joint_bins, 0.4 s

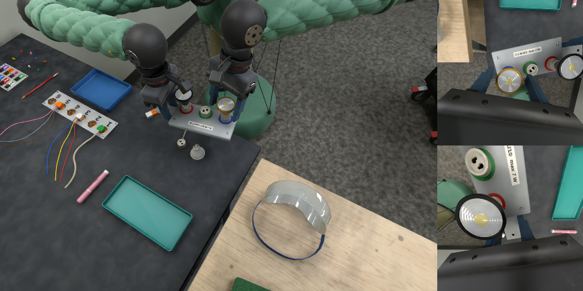R joints -11 95 26 121 102 -97 -15, 561 -541 193, 3 3 -100, 75 -67 0, 31. L joints 106 -7 -87 81 -80 79 -157, 653 -416 240, 10 -24 -97, -92 -39 0, 68. Torso joints 486. Camera 1004 -575 725, -46 18 -87, 41 91 -2

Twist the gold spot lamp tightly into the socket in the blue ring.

128 128 128 128 128 128 128 0 129 129 129 128 129 129 128 157 128
